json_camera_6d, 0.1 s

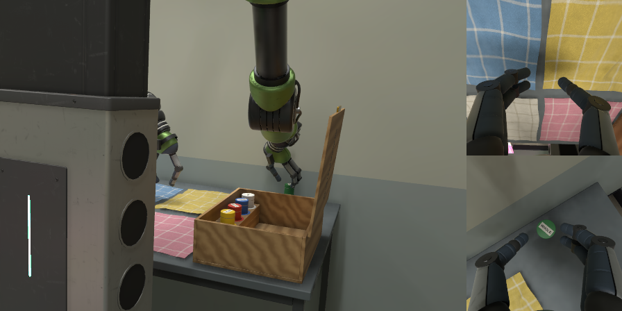R 179 82 1429, 32 80 52, 70 17 -69, 50, tips 0 -34 145, 12 33 147, -12 33 147. L -220 77 1329, -5 98 18, 93 11 -35, 44, tips 0 31 146, 12 -30 147, -12 -30 147. Base. Camera 1200, 5 -98 -18
{"right": {"position": [0.179, 0.082, 1.429], "rotation": [0.635, -0.583, 0.507, 0.703, 0.166, -0.691], "gripper": 0.050, "thumb": [0.000, -0.034, 0.145], "index": [0.012, 0.033, 0.147], "middle": [-0.012, 0.033, 0.147]}, "left": {"position": [-0.220, 0.077, 1.329], "rotation": [0.367, -0.149, 0.918, 0.929, 0.114, -0.353], "gripper": 0.044, "thumb": [0.000, 0.031, 0.146], "index": [0.012, -0.030, 0.147], "middle": [-0.012, -0.030, 0.147]}, "base": [0.000, 0.000, 0.000]}

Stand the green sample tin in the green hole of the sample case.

{"right": {"position": [0.183, 0.094, 1.437], "rotation": [0.628, -0.587, 0.511, 0.712, 0.169, -0.681], "gripper": 0.050, "thumb": [0.000, -0.034, 0.146], "index": [0.012, 0.033, 0.146], "middle": [-0.012, 0.033, 0.147]}, "left": {"position": [-0.220, 0.077, 1.329], "rotation": [0.367, -0.150, 0.918, 0.929, 0.114, -0.353], "gripper": 0.044, "thumb": [0.000, 0.031, 0.146], "index": [0.012, -0.031, 0.147], "middle": [-0.012, -0.031, 0.147]}, "base": [0.000, 0.000, 0.000]}
